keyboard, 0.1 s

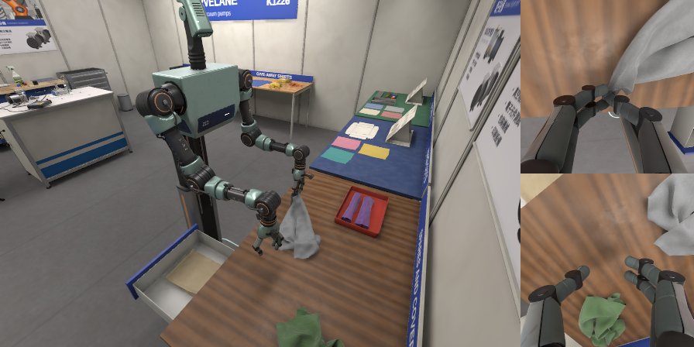R 20 753 610, 0 100 0, 86 0 52, 49, tips 0 -34 145, 12 33 147, -12 32 147. L 196 801 1043, -3 100 -8, -60 -8 -80, 0, tips 0 6 144, 12 -6 146, -12 -5 145. Base. Camera 1716, -1 55 84, 100 2 0

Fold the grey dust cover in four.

L> a4 s6 B 1 8 0.0
